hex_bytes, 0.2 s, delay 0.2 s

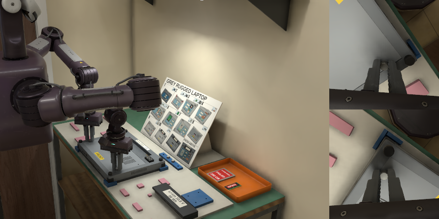R -169 722 1262, 0 100 0, -94 0 33, 11. L -316 721 1502, 0 100 0, -98 0 20, 12. Base. Camera 1564, 1 36 93, 100 -1 0

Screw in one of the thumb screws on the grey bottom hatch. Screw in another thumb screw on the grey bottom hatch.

80080080080180093CCA28048028037F37FF93DCB0800800800
